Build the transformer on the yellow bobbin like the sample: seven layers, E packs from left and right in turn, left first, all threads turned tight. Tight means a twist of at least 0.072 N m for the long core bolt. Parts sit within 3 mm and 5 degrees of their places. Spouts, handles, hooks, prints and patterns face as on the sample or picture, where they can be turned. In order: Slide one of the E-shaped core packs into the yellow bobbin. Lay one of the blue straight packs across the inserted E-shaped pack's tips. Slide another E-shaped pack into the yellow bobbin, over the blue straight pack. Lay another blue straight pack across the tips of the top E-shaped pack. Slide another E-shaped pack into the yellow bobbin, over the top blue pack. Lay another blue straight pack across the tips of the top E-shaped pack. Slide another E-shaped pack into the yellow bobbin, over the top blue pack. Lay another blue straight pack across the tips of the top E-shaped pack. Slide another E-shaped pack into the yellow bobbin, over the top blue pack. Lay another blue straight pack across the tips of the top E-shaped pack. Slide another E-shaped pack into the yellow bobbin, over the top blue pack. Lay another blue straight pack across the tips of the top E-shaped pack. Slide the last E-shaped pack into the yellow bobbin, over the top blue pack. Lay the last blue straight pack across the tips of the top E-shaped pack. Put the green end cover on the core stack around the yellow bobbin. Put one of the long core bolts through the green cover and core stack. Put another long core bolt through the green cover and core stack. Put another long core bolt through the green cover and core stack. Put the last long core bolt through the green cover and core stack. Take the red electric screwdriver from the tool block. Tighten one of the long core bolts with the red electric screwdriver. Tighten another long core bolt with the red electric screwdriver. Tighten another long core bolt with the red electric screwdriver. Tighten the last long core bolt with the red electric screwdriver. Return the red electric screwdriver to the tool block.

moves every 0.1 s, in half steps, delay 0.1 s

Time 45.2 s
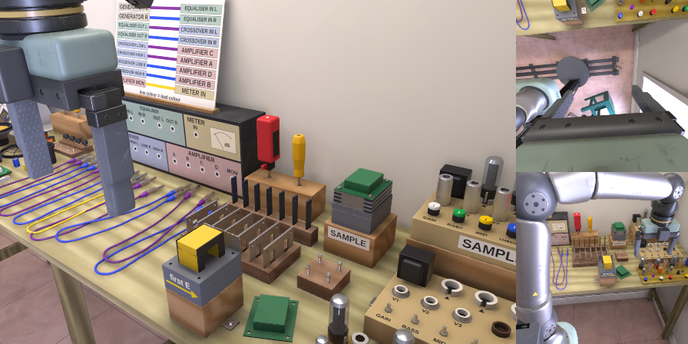C525 R455540332500600500580500439110e369473360

hold
R500508517503494500500
R502522541504486501500
R502536566507478501500
R503546586510472501500
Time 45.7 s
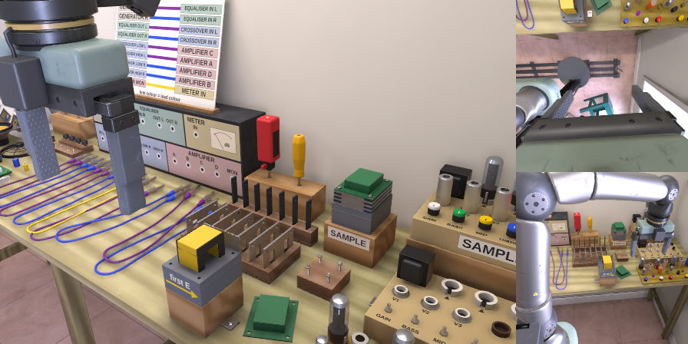C525 R456545341499600503585502448110e369473361

R503552595513468501500
R504552596514466503500
R504552596513468501500
R503552598513468501500
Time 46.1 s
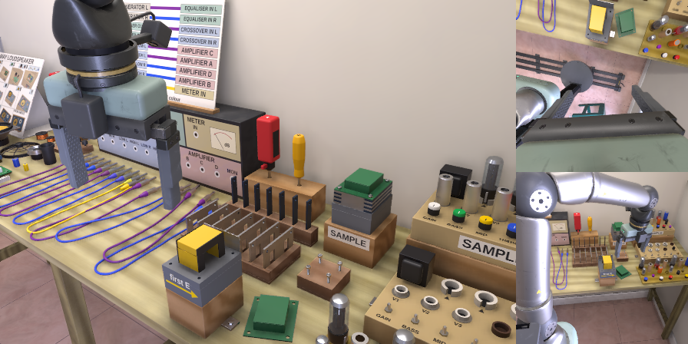C525 R456555360496599511595507468110e371474363

R502552599513468501500
R503552598513468501500
R503550595513468501500
R503550595514468503500
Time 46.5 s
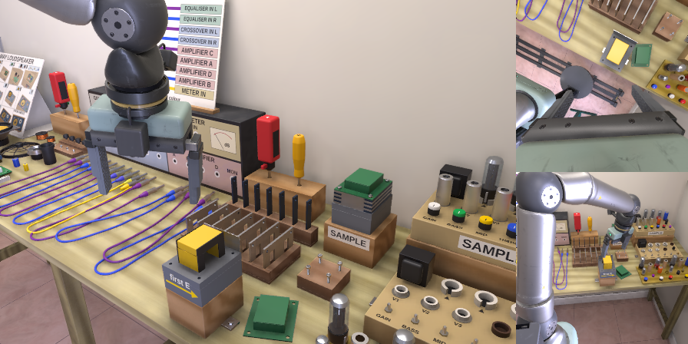C525 R457567382491598519599510494110e377475367

R503552598514466503500
R501552596513466501500
R503550595513468501500
R503550595513468501500
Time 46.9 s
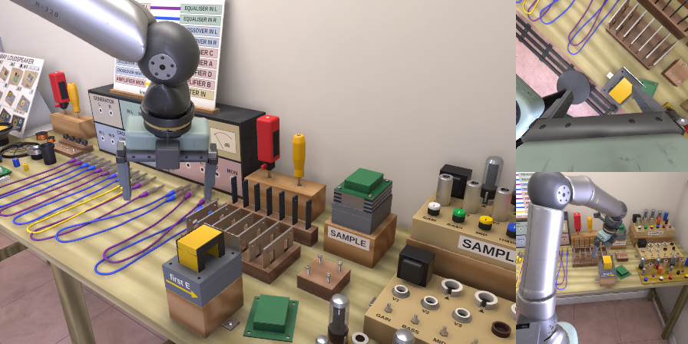C525 R457580406483595526596511524110e390481376

R503552595513468501500
R500550595513468501500
R500550595513468501500
R503552595513468501500
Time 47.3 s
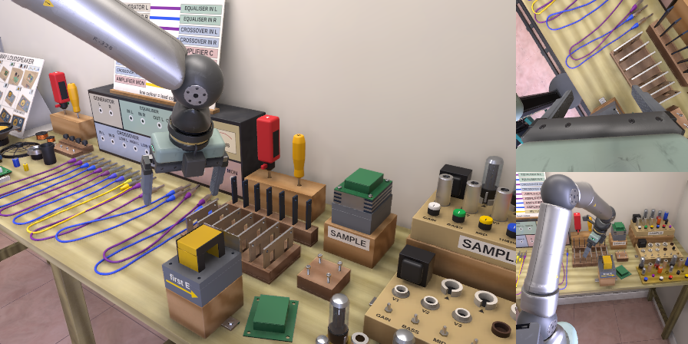C525 R458592427474592529587509549110e402488384

R503552592513468501500
R501550593513468501500
R500550595514470500500
R501552593513470501500
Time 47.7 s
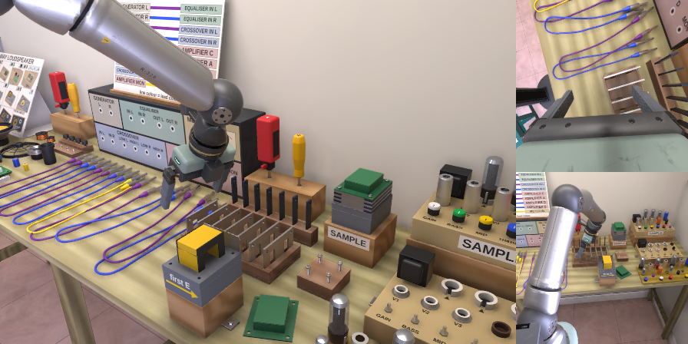C525 R458602446466589530574505567110e411497391

R501550576511474503500
R502552552508482500500
R502548527504490499500
R502544510
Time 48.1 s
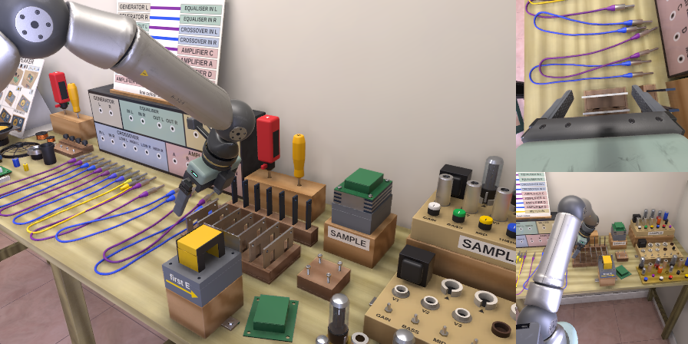C525 R459613461460587530561500579110e420511399

R500530500
R500512497
hold
hold
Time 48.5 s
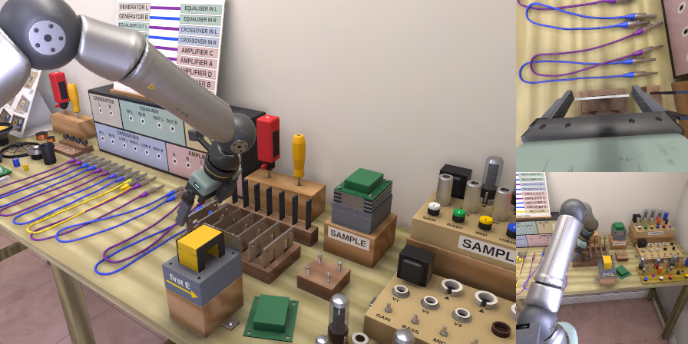C525 R459619461460587530560500580110e423515400

R500500500
hold
R500500500500500500460
R500500500500500500460
R500500500500500500460
R500500500500500500490
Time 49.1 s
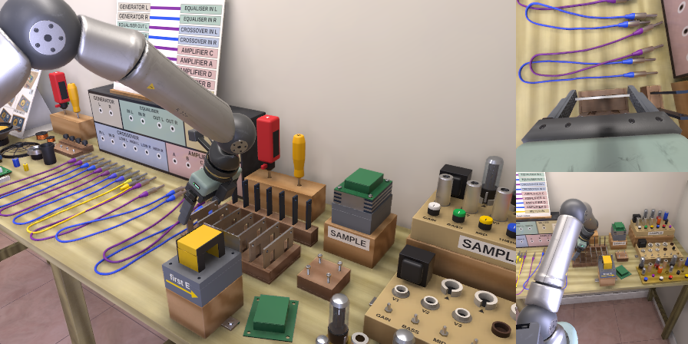C525 R459619461460587530560500580096e423515400

R500500500500500500490
R500484500500500500490e492490503
R500458500e482476499
R497444497494500492500
R494450494486500480500
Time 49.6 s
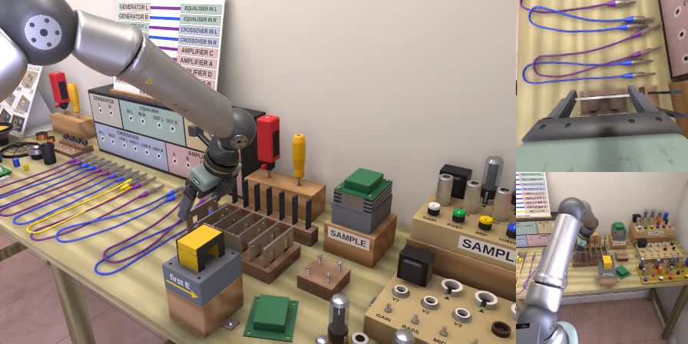C525 R459615461460587530560500580096e421512401

R493458493480500475500
R494464492477500472500
R497470486478500471500
R500480477478500471500
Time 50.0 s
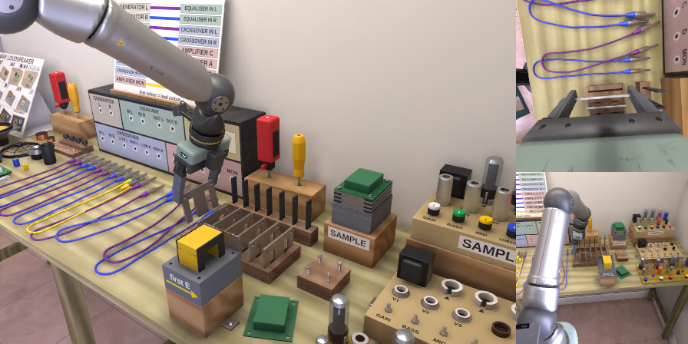C525 R457604459480597515561500579096e405500404

R502488469478500471500
R505494466478500471500
R507494465477500472500
R508494463477500472500
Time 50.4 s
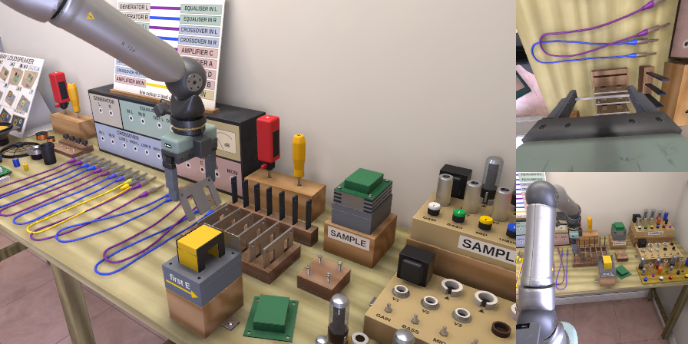C525 R458602452502600499561500579096e395494407

R506494462478500471500
R505494463478500471500
R505494463477500472500
R504496462477500472500
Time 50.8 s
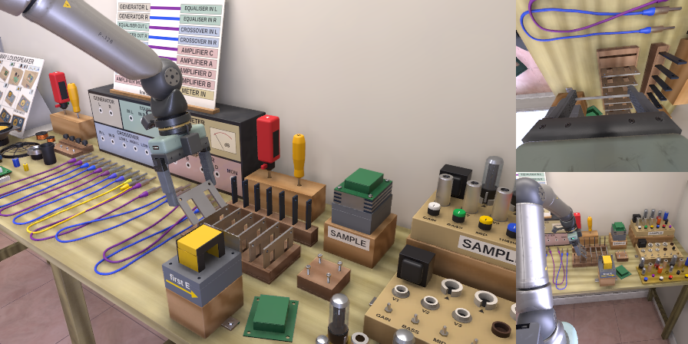C525 R459600445521596484561499579096e387492410

R498498459478500471500e445504533
R489504456478500471500
R481508454477500472500
R475514448475500471500
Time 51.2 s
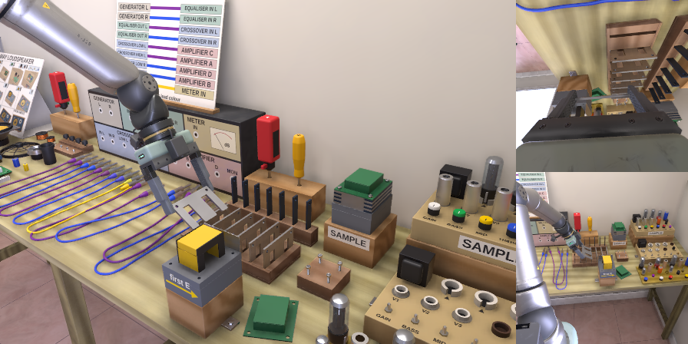C525 R459600436542586469561499580096e375493416

R469518448477500469500
R467518448478500471500
R468516447477500472500
R468516450478502473500
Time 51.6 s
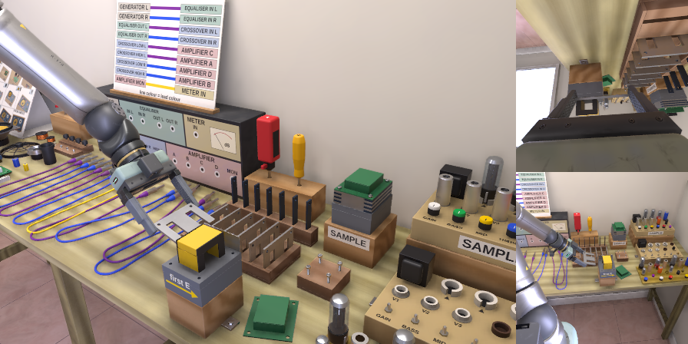C525 R453604424559568456560499580096e360498427

R480512458484502479500
R499506466488500486500
R508504477
R504502490497500497500
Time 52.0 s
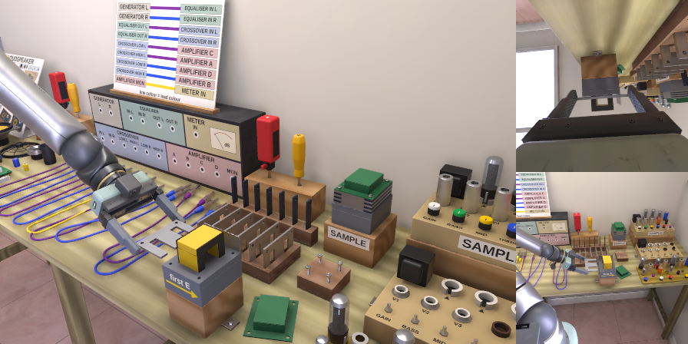C525 R449606415568551448560500580096e348509437

hold
R499500501500500500500
hold
hold
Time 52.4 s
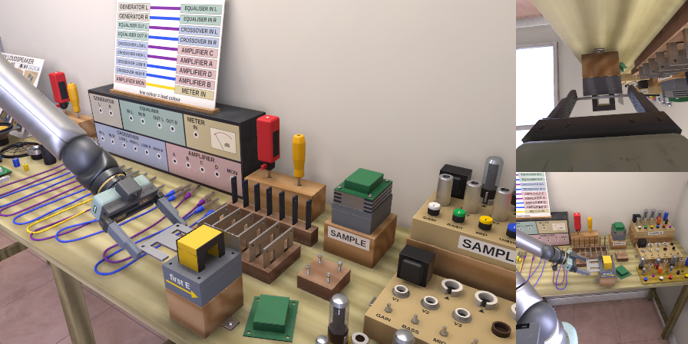C525 R449607413569550448560500580096e348510438

R510500493499500499500
R518502484
R522502483499500499500
R522502483
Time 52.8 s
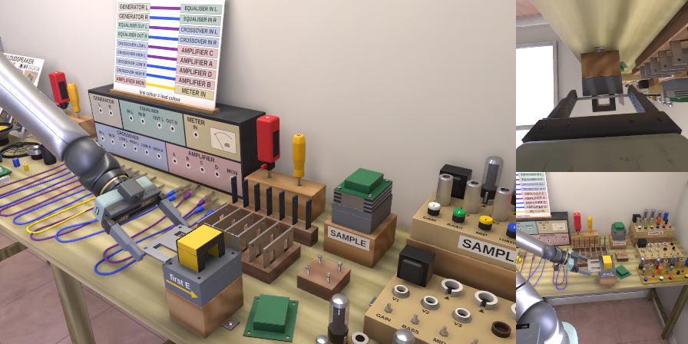C525 R451607412569550447560500580096e349512439

R522502483
R522500483
R521500484e510514510
R518500487
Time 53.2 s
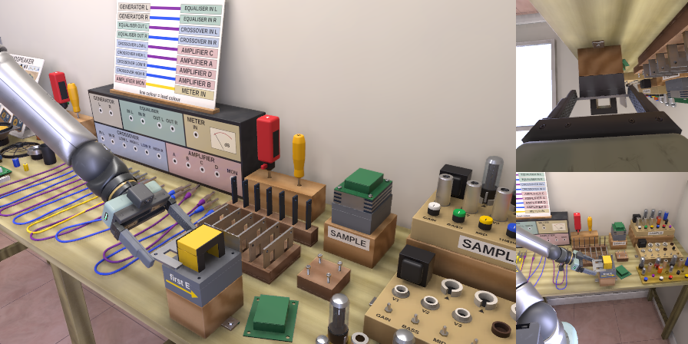C525 R456607408569549447560500580096e352514441

R510500493
hold
R500500500
hold
hold
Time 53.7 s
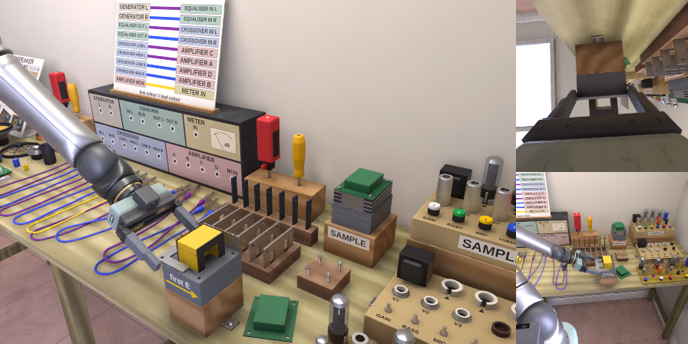C525 R459607406569549447560500580096e353516442

R500500500500500500510
R500500500500500500509
hold
hold
R493502504506502506500
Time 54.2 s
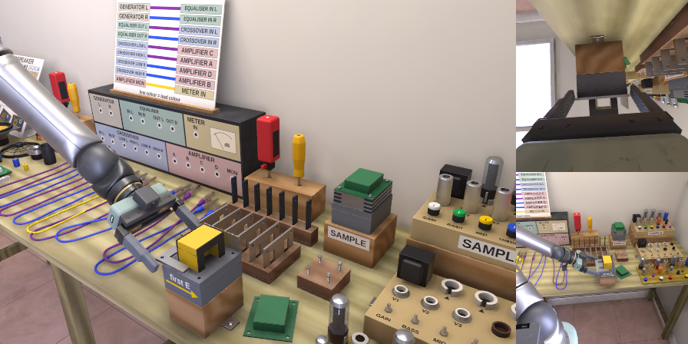C525 R459607406569549447560500580105e353516442

R479502516513502518500
R475500517519500527500
R482500513522500529500
R490500507517500522500
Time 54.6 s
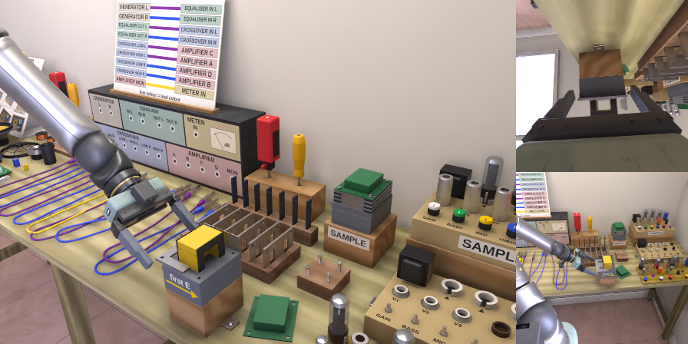C525 R455607409563561452561500579105e358504433

R497498503510500510500
hold
hold
R501500499500500500464
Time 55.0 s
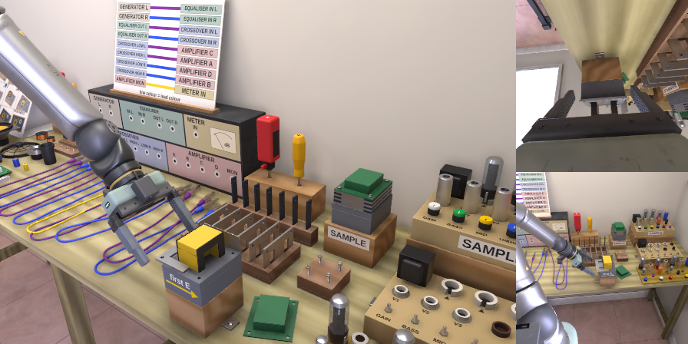C525 R454607410556571457561500579105e364496424

hold
R500500500
hold
R501498499501500504500
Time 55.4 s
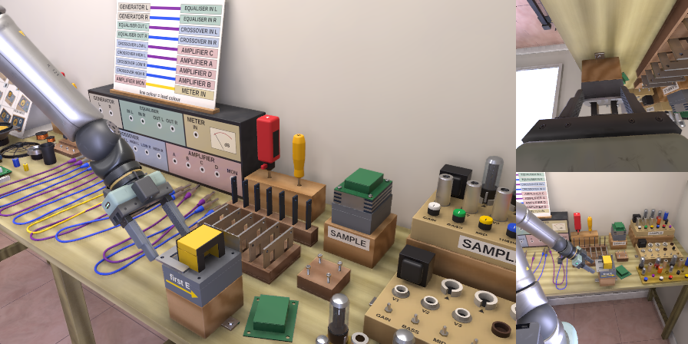C525 R454607409556571457561500579069e364496424

R506496497509500511500
R510496493514500520500
R514498488517500525500
R517498488519500524500
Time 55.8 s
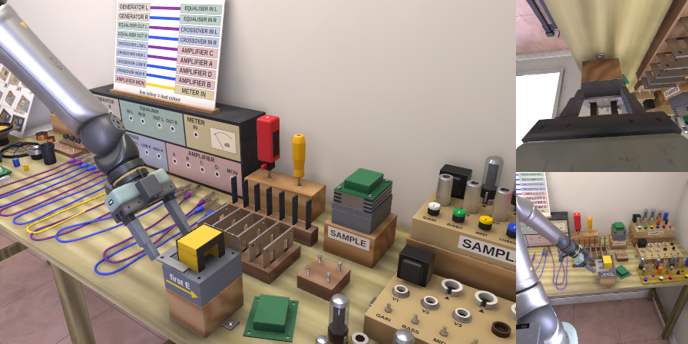C525 R455607409550578462561500579069e370491417

R514496491516500518500
R510496493510500513500
R508500494
R506500494
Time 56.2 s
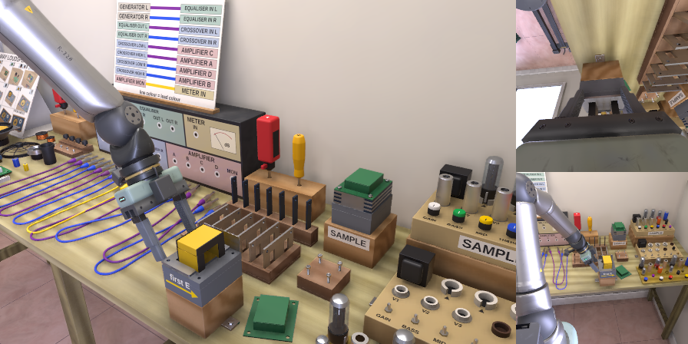C525 R458606406537588471561500579069e381486403

R501500499
hold
hold
hold
R482492516
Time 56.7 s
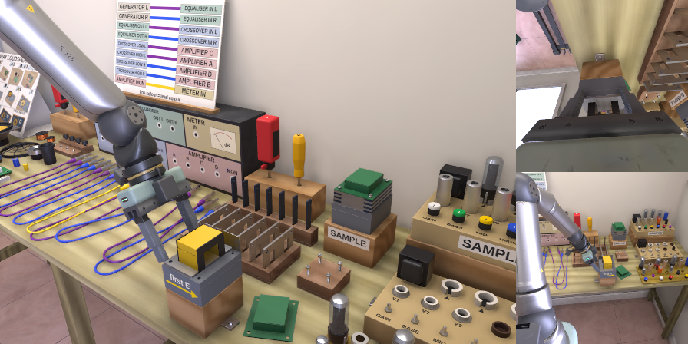C525 R459606406537588471561500579069e381486403

R468482536499500499500
R468482561496500493500
R479488585490500487500
R483494595487500485500
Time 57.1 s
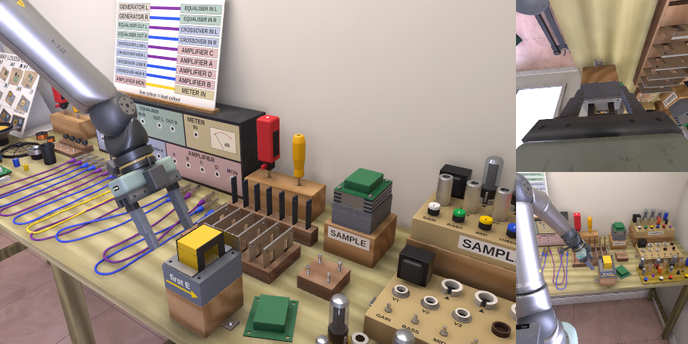C525 R454603414539587470561500579069e376485405

R487494596488500483462
R489494595488500483500
R490496596487500485500e469546567
R496498599487500485500
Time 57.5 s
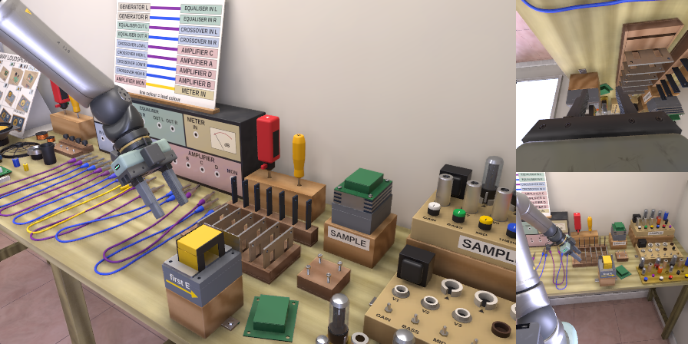C525 R450602438551577461561500579031e367496423

R506498598488500483500
R523500592488500483500
R541504587490498485500
R556508580490498487500
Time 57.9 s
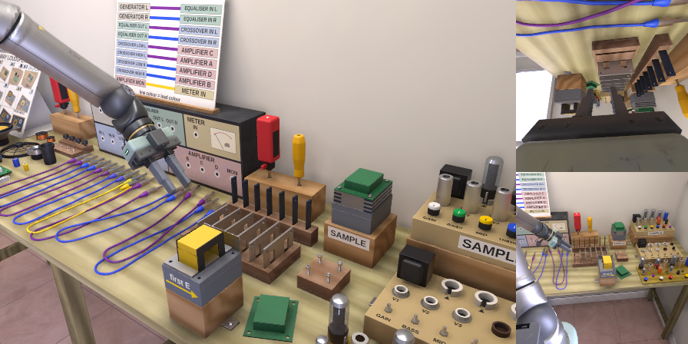C525 R453601459559566454561500579031e367511437

R565510577490500487500
R568510574491500486500
R566510570491498486500
R557514550493498490500
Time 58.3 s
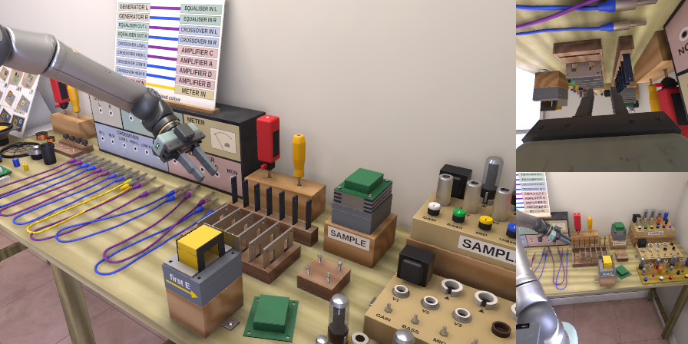C525 R467603477565556449561500579031e377532447

R547522529496500493500
R537522508
R528522494
R515514493
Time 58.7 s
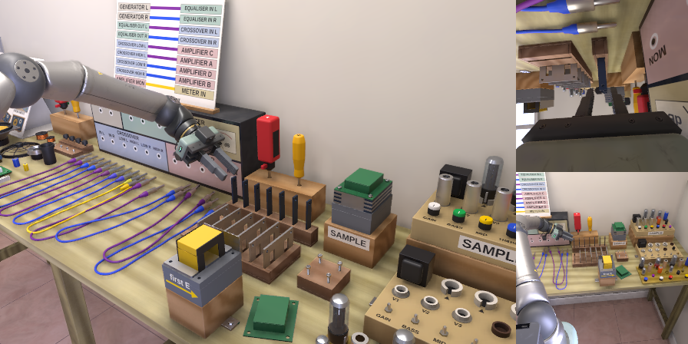C525 R477608482568552448561500579031e384543449

R506504497500498500500
R500500500
hold
hold
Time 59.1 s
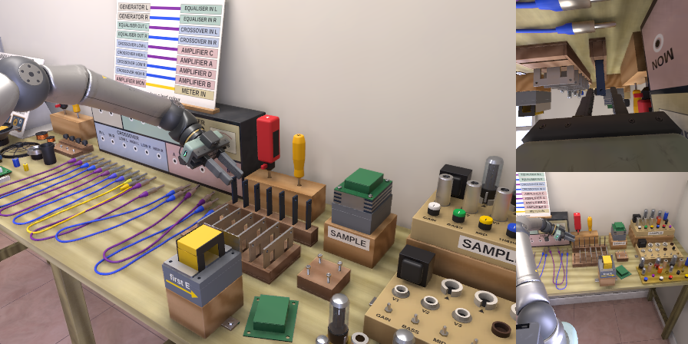C525 R478609481568552448561500580031e384543449

hold
R500500500500500500470
hold
hold
hold
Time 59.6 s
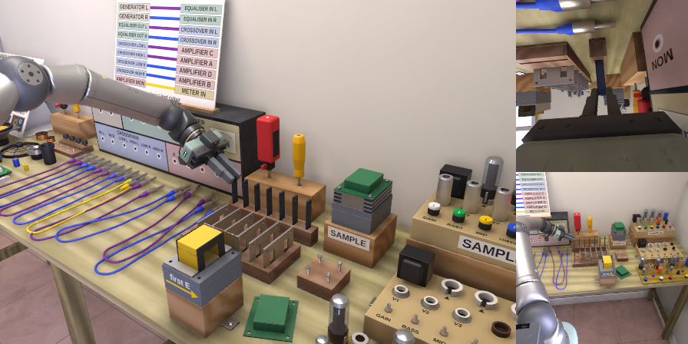C525 R478609481568552448561500580015e384543449

R500486500
R500460500
R497432497503502500500
R493416490506506500500
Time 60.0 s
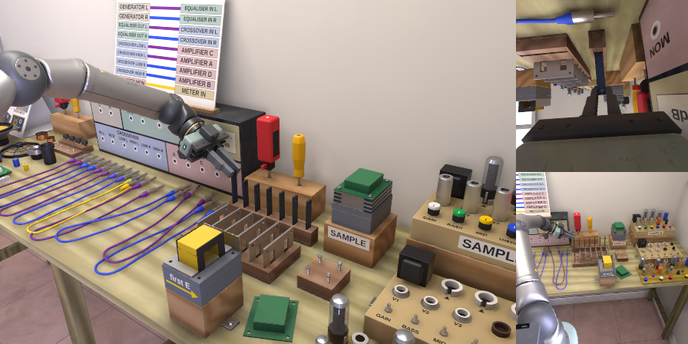C525 R478601481568552448561499579015e383537447

R487420482513510501500
R480438475523516502500
R480458464528520505500
R485474452528522505500e488436466
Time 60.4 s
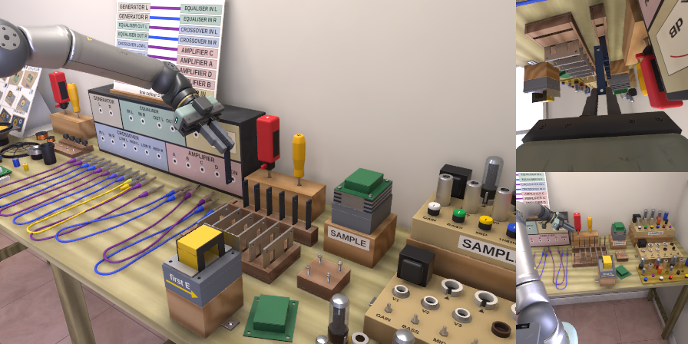C525 R474587475561562450569489571015e381522441

R491482444528522505500
R492488442530520504500
R493488438530522504500
R495488436528522505500
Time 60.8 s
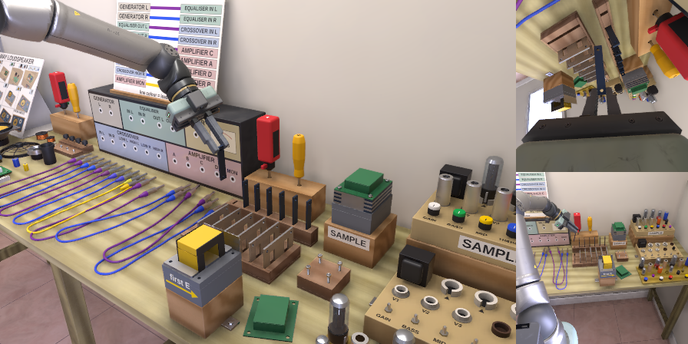C525 R473584464553573456579478557015e379511434

R496490438528520505500
R493490438527520504500
R493488438527522504500
R495488439530522504500
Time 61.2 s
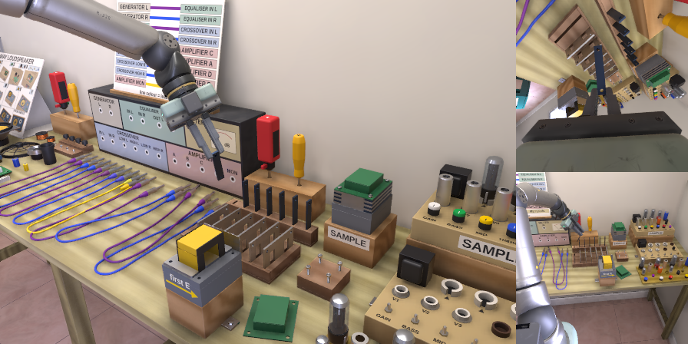C525 R471581448542584466589469535015e379496419

R495490439530520504500
R496490438528520505500
R496494438528520505500
R496500435528522505500
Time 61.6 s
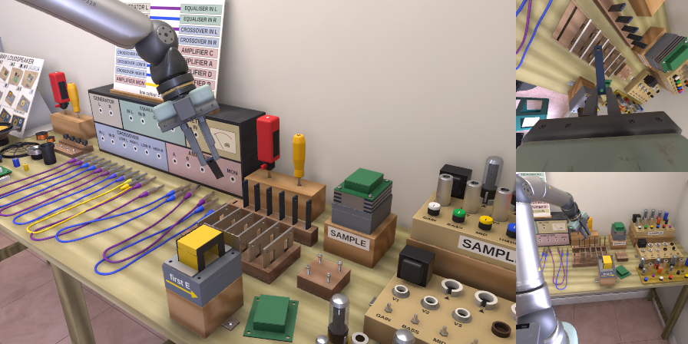C525 R470579434535591480593467513015e378486405

R496506432530522504500
R499512429530520504500
R499516429528520505500
R499518429528520505500
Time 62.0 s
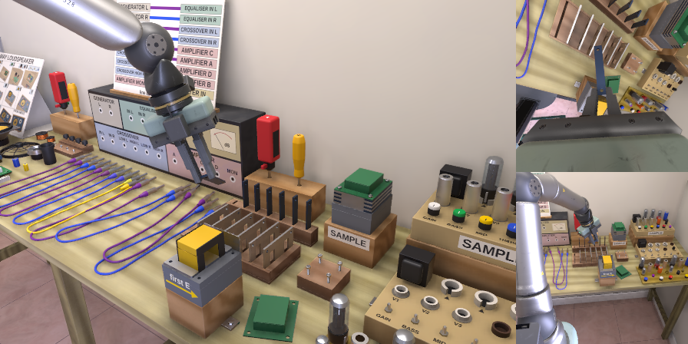C525 R470582418530595496595469489015e379480392

R500516428530520504500
R499516426530520504500
R500518428528520505500
R502516429527522504500
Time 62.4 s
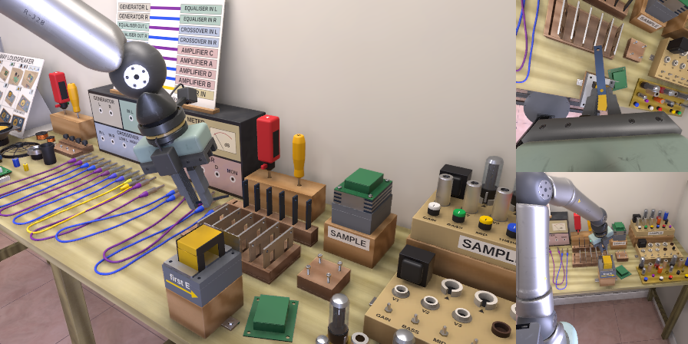C525 R469585404528595512593476471015e380478382

R500516428528522502500
R500516428530520504500
R496526435528520505500
R492546448528520505500
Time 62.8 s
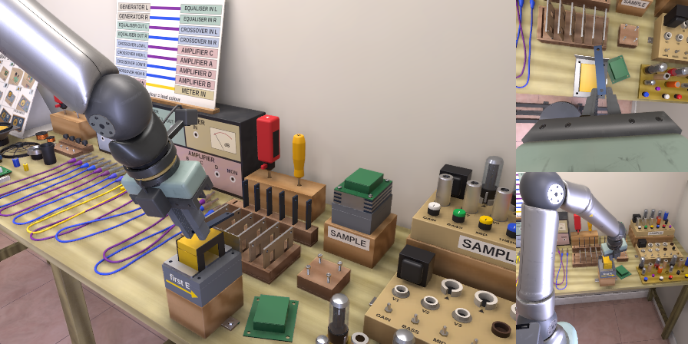C525 R470589388529592528587487452015e382477372

R490558465525518502500e544516481
R487562482520514503500e547518489
R486556495513508501500e541518492
R490540499507504501500
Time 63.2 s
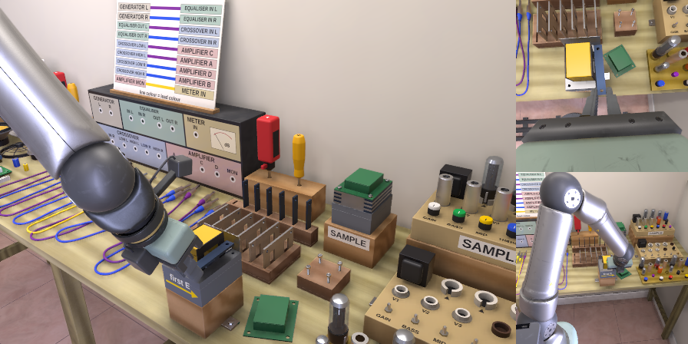C525 R466603381531586540580499440015e393481367

R494522503
hold
hold
R500500500
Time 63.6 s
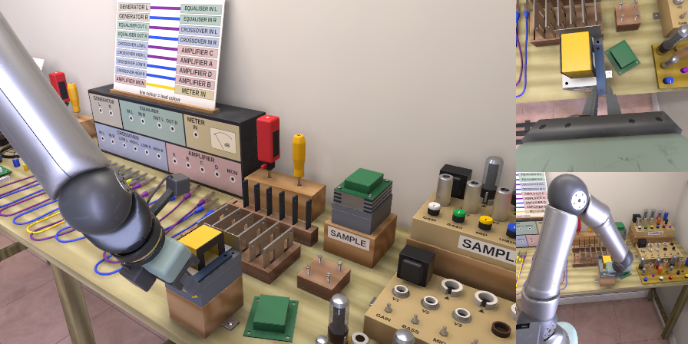C525 R466606381531586541579500439015e396482367

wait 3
R500500500500500500510
R500500500500500500508
hold
hold
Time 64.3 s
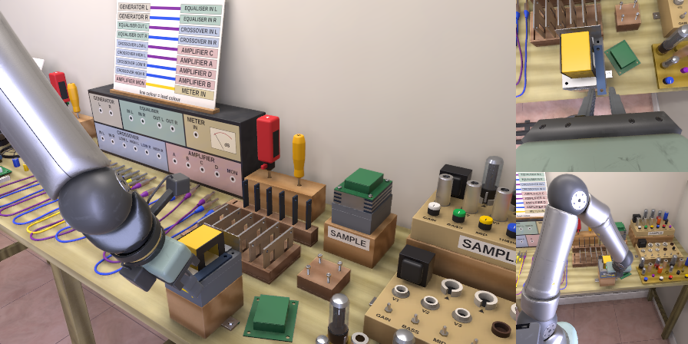C525 R466606381531586541579500439023e396482367

R494500494494500503500
R486500483483500512500
R484500479476500519500
R488500483473500522500
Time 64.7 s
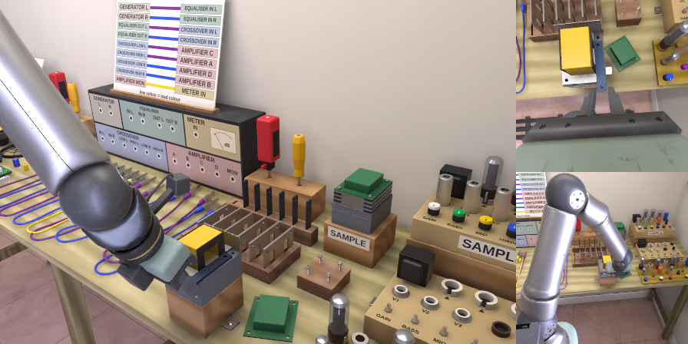C525 R464606380527589536580500439023e394482369

R493500490479500516500
R497500497489500506500
hold
hold
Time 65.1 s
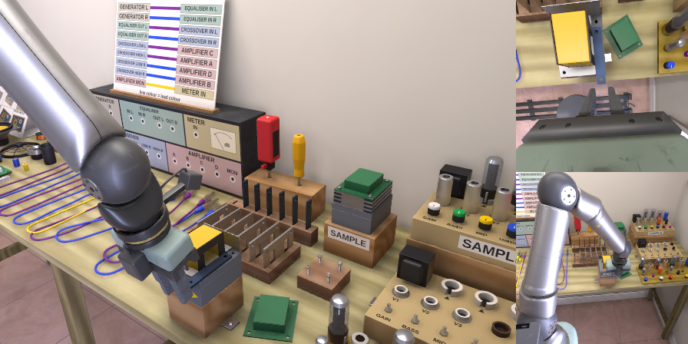C525 R462606377517596522580500439023e393482375

R500500500500500500477
hold
hold
hold
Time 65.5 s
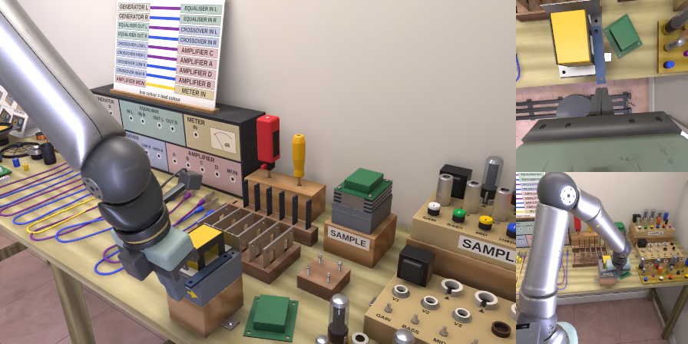C525 R462606377517596522580500439000e393482375

R504500504
R512498514
R514498520
R513498521
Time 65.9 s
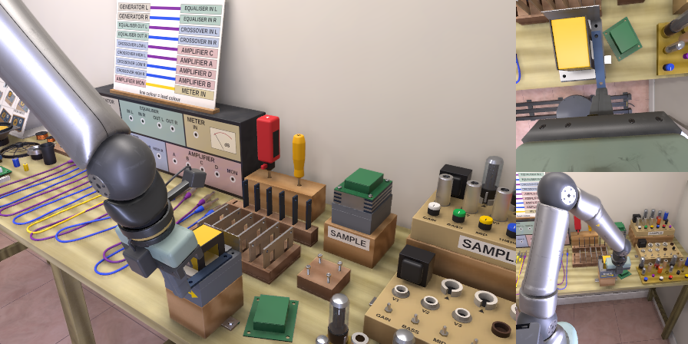C525 R464606379517596522580500439000e394482376

R510498515
R507498510
R504500504
hold
